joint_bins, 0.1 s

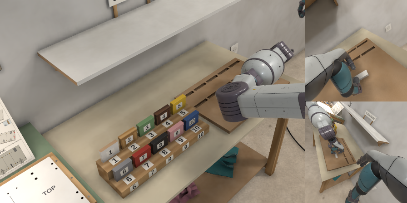R joints 11 62 39 118 88 -87 -19, 508 -531 1081, 0 0 -100, 83 55 0, 119, tips 21 -14 152, 30 130 154, 6 130 155. L joints 88 9 -93 98 27 -83 87, 637 -224 807, 0 0 -100, -99 12 0, 16, tips 24 -33 133, 25 -84 135, 9 -54 92. Torso joints 473. Base. Camera 98 1066 1824, 53 -55 -64, -75 -66 -7

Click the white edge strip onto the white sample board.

128 128 128 128 128 128 128 255 128 128 128 128 128 128 128 128 128 127 128 127 127 127 129 128 33 128 128 128 128 128 128 128 128 128 128 128 128 128
